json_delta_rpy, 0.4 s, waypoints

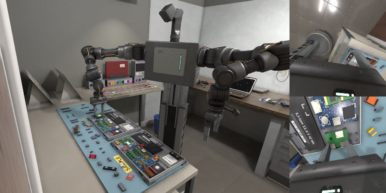R 326 -435 53, 0 0 -100, 91 -42 0, 46. L 397 338 159, 0 0 -100, 97 -26 0, 110. Base. Camera 1182 364 570, -85 -42 -32, -46 89 5

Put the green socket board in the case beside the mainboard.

{"right": {"position": {"x": -0.3, "y": -0.8, "z": -5.2}, "rotation": {"roll": 0.4, "pitch": -0.3, "yaw": 0.4}, "grip": 0.33}, "left": {"position": {"x": 0.1, "y": 0.1, "z": -0.1}}}
